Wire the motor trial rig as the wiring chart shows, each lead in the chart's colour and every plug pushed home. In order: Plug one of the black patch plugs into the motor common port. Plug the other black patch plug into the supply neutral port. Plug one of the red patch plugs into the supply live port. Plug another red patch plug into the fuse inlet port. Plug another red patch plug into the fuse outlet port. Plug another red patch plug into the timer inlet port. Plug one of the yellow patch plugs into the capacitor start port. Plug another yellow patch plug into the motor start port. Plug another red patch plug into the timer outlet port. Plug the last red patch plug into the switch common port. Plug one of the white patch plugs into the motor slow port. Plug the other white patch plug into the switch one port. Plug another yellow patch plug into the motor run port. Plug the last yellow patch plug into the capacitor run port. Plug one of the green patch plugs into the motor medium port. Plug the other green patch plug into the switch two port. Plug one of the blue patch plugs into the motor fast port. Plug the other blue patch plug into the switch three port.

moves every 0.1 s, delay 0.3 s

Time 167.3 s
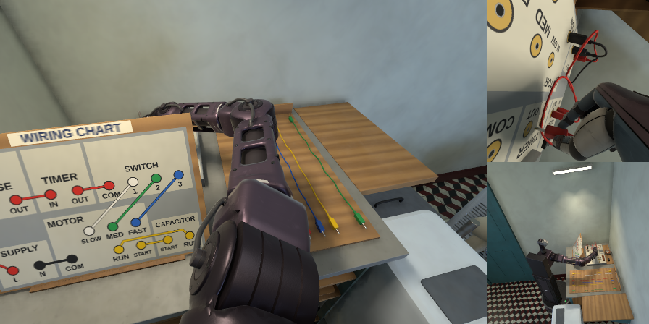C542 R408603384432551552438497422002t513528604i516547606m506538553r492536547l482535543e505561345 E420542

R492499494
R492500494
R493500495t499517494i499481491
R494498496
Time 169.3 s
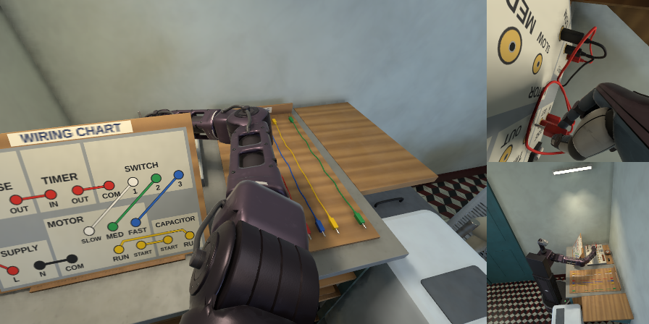C542 R401602379428546552438492422002t515528604i516547606m506538553r492536547l482535543e503565345 E420542

R510499504
R511499504
R511500503
R509499502
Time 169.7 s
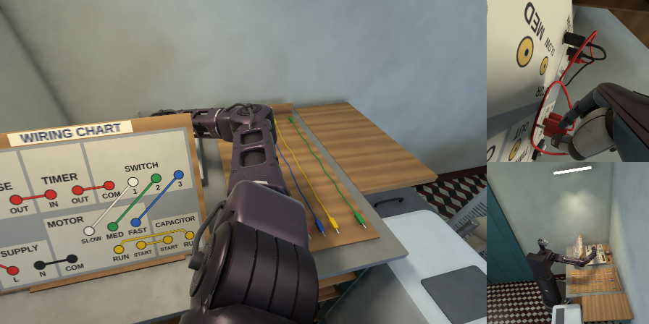C542 R404602380428546552438492422002t516528604i516547606m506538553r492536547l482535543e505563345 E420542

R505499501
hold
Rt502517494
hold
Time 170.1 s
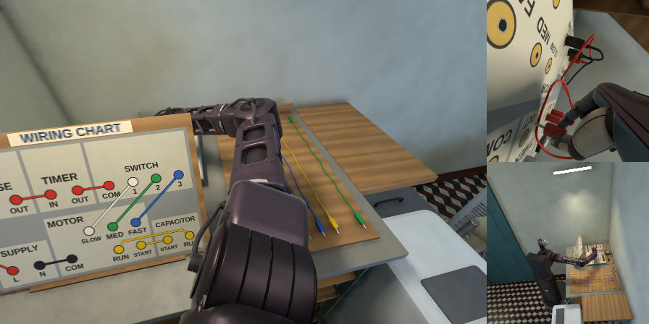C542 R408602382428546552438492422002t516528604i516547606m506538553r492536547l482535543e506561345 E420542

hold
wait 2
Re501508499
Re502513499
R501500499e504517498
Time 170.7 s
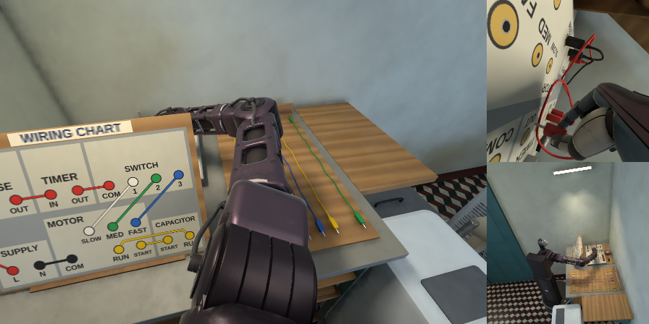C542 R408603382428546552438492422002t516528604i516547606m506538553r492536547l482535543e506561345 E420542

Re504518497
Re503521496
Re501523496
Re500525495
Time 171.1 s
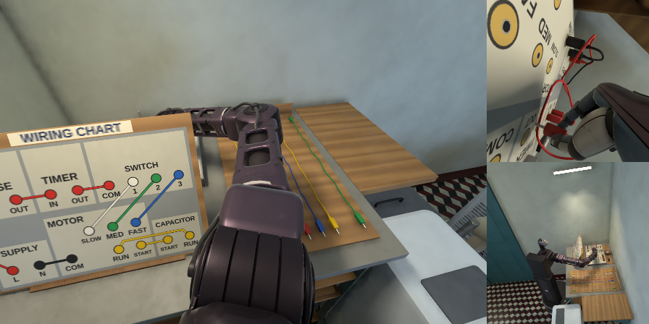C542 R408602382428546552438492422002t516528604i516547606m506538553r492536547l482535543e508566344 E420542

Re499527493
Re496528492
Re493530490
Re490531489
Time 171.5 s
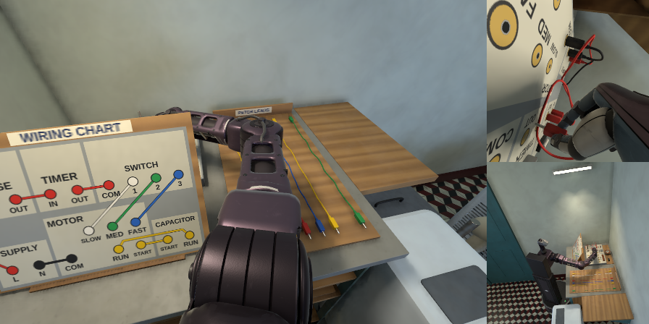C542 R408602382428546552438492422002t516528604i516547606m506538553r492536547l482535543e508576342 E420542

Re489528489
hold
hold
hold
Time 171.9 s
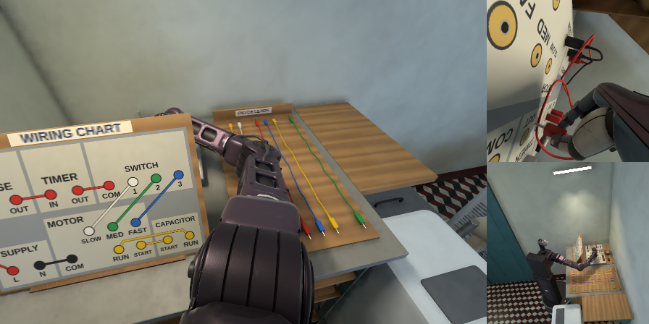C542 R408602382428546552438492422002t516528604i516547606m506538553r492536547l482535543e505588338 E420542

R501495499502500500500
R503490500504500499500
R505485502505500499500
R506484502505500499500
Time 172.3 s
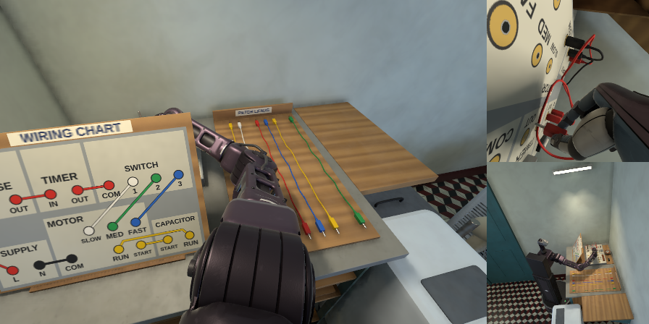C542 R408602382428546552438492422002t516528604i516547606m506538553r492536547l482535543e505588338 E420542

R506484502506500499500
R506486502506500499500
R506488502505500499500
R505489501504500499500
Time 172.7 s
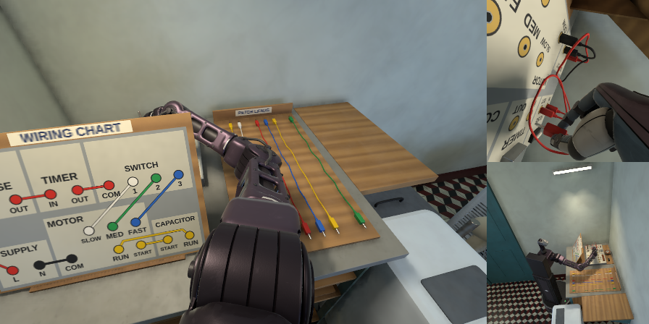C542 R410596383429543556438499421002t516528604i516547606m506538553r492536547l482535543e507584339 E420542

R506489502505501499500
R508488503506501499500
R513487505507501499500
R517489507508501499500
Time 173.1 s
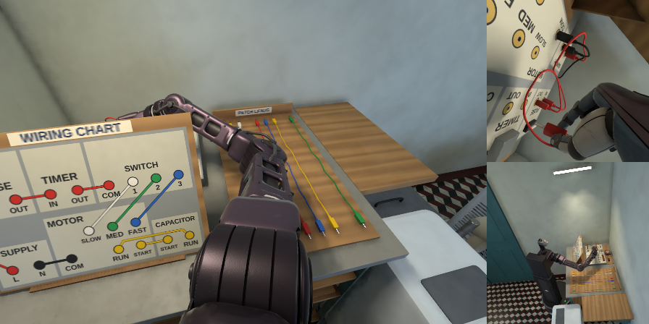C542 R413591384430540559438505422002t516528604i516547606m506538553r492536547l482535543e510582340 E420542

R521497509508503499500
R522508509507504499500
R513521505504506499500
R499530500500508500500
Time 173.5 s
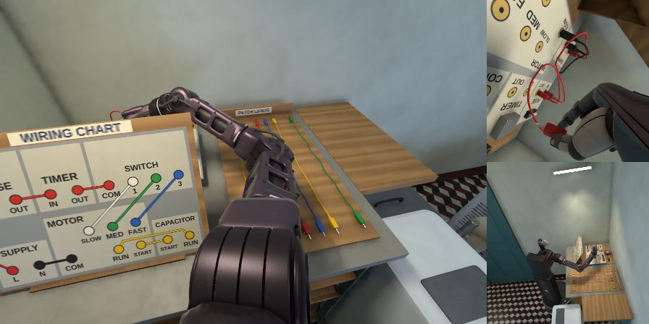C542 R419587388431535564436514424002t516528604i516547606m506538553r492536547l482535543e514582339 E420542

R480528492494509501500e491509498
R465519486489509501500e481499504
R459508484488509501500e475491508
R461501485488507501500e474489508
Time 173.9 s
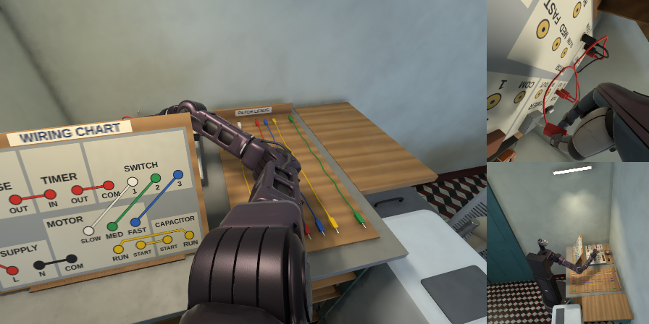C542 R420598389438535571429514431002t516528604i516547606m506538553r492536547l482535543e516587337 E420542

R467497488490505501500
R474496490493504501500
R484497493
hold
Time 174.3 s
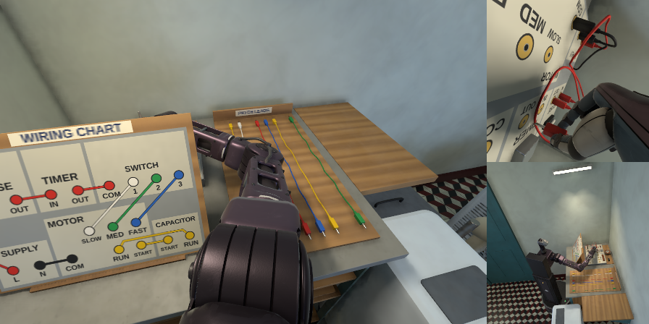C542 R405600383445545570422503437002t516528604i516547606m506538553r492536547l482535543e506584340 E420542

hold
hold
R500503499
R500506499
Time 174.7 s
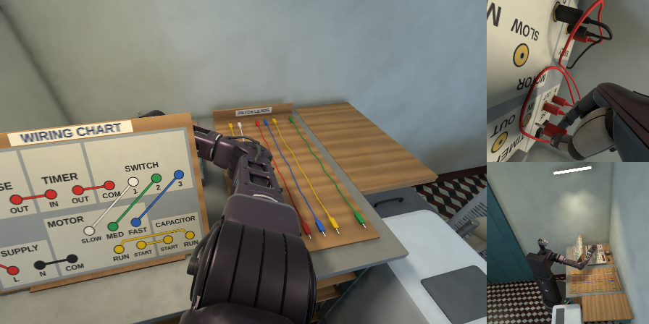C542 R401600382447547570421501439002t516528604i516547606m506538553r492536547l482535543e502584340 E420542

R500507499
R500505499
R500505498
R500504498
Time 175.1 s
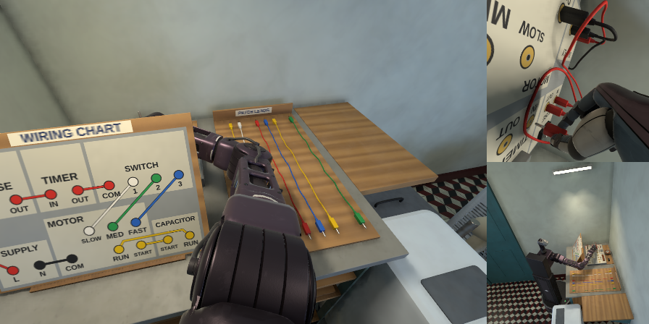C542 R401602382446547570421500439002t516528604i516547606m506538553r492536547l482535543e502585339 E420542

R500504499
R500503499
R500502499
hold
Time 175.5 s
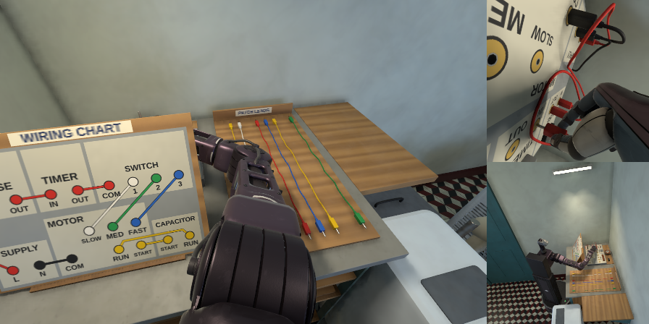C542 R401604382446547570421501439002t516528604i516547606m506538553r492536547l482535543e502586339 E420542

hold
R500503500t503525489i503475486
R500505500t503528487i504472484
R500507500t503529487
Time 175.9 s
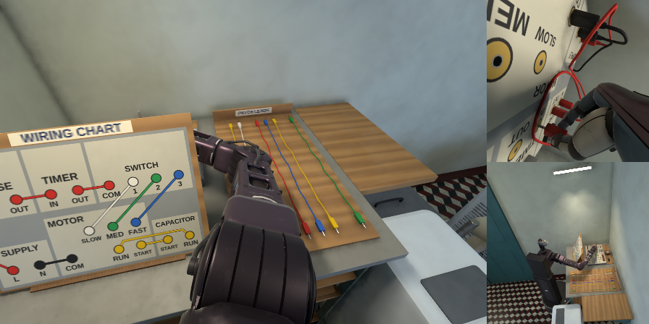C542 R401604382446547570421500439002t516528604i516547606m506538553r492536547l482535543e502586339 E420542

R500509500
R500509500
R501510500t505529486
R501511500
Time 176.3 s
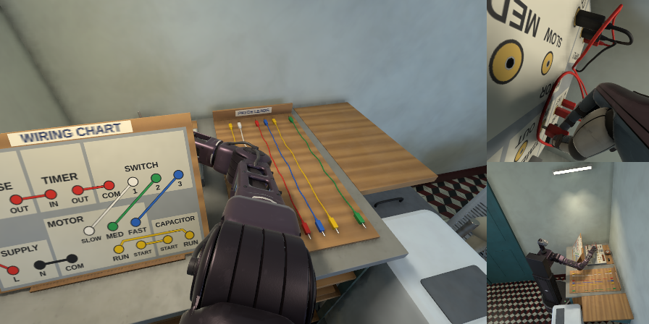C542 R401606382446547570421500439001t514528604i514547605m506538553r492536547l482535543e501587339 E420542

R500512500499500499500
hold
R500509501
hold
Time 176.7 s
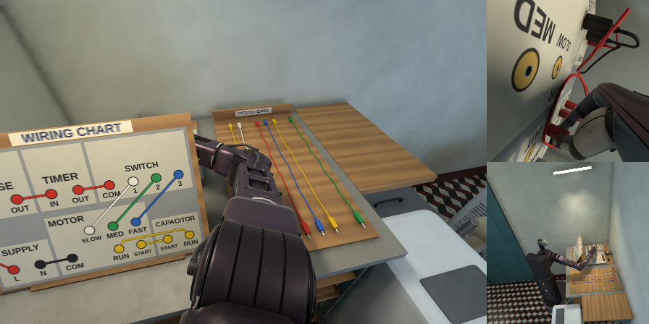C542 R401607383446546570421500439001t513529604i513547606m506538553r492536547l482535543e502588339 E420542

hold
R500503500499500500500t505521492i505477489
R500499499500499500500t502507498i502492497
R500499499500499500500t500499500i500501500
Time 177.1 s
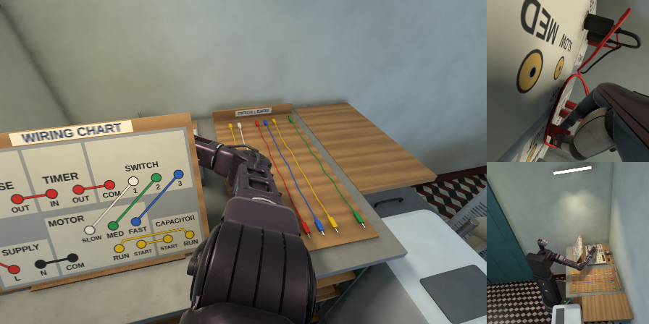C542 R401607383446546570421499439001t512530604i513548606m506538553r492536547l482535543e501588339 E420542

R501499498t499497500i499503500
R505495492t499495500i499504500
R511490487t500492500i499507499m500499504r500499503l500498502
R517484489498500498500t500495500m500499503l500499502
